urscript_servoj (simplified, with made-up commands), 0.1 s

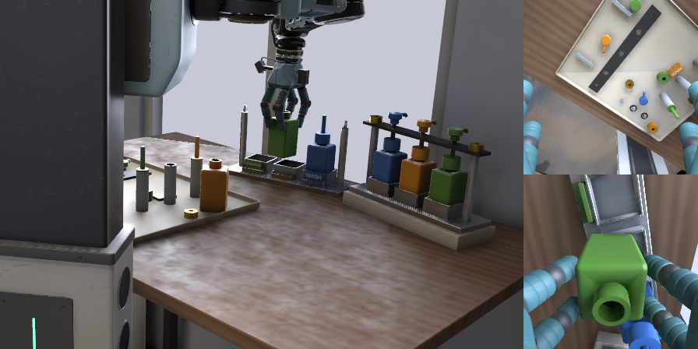R joints 88 33 -104 57 -82 76 -123, 600 -274 138, 0 1 -100, 82 -57 -1, 44, tips 19 -30 130, 19 31 131, -19 30 131, -19 -30 131. L joints 114 38 -96 95 -70 97 -33, 472 145 362, 0 0 -100, 0 -100 0, 112, tips 19 66 131, 19 -66 131, -19 -66 131, -19 66 131. Torso joints 752. Base. Camera -1013 -354 478, 96 7 -28, 9 -99 6
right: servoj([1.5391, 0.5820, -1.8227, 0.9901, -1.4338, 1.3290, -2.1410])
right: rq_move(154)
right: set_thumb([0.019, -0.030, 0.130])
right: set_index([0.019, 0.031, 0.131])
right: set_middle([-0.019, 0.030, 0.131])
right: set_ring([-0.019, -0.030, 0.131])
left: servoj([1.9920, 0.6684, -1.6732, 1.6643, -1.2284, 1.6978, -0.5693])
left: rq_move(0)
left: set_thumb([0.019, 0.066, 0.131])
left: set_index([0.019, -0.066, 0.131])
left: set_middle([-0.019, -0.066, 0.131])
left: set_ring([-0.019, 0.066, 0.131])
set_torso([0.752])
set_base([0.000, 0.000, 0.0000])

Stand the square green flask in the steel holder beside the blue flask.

right: servoj([1.5120, 0.5556, -1.8088, 0.8716, -1.4328, 1.3253, -2.4302])
right: rq_move(188)
right: set_thumb([0.019, -0.015, 0.127])
right: set_index([0.019, 0.006, 0.124])
right: set_middle([-0.019, 0.006, 0.124])
right: set_ring([-0.019, -0.006, 0.124])
left: servoj([1.9924, 0.6694, -1.6730, 1.6659, -1.2277, 1.6984, -0.5686])
set_base([0.000, 0.000, -0.0003])
